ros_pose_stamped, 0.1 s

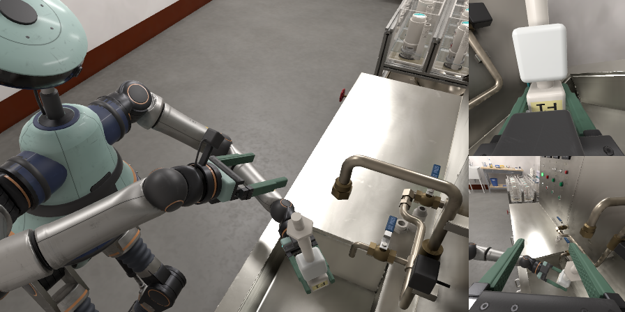R 537 49 608, 35 87 -36, 93 -38 0, 80. L 680 86 282, 71 -70 -4, -68 -66 -31, 50. Camera 766 -509 1150, -36 68 -65, 88 47 1
right_pose: {position: {x: 0.5370, y: 0.0490, z: 0.6084}, orientation: {x: -0.683, y: -0.460, z: -0.471, w: 0.317}}
right_gripper: {position: 0.0800}
left_pose: {position: {x: 0.6800, y: 0.0859, z: 0.2815}, orientation: {x: 0.616, y: -0.377, z: 0.673, w: 0.159}}
left_gripper: {position: 0.0497}

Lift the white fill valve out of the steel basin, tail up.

right_pose: {position: {x: 0.5369, y: 0.0489, z: 0.6085}, orientation: {x: -0.683, y: -0.461, z: -0.470, w: 0.317}}
left_pose: {position: {x: 0.6856, y: 0.0852, z: 0.2783}, orientation: {x: 0.629, y: -0.338, z: 0.645, w: 0.273}}
left_gripper: {position: 0.0399}
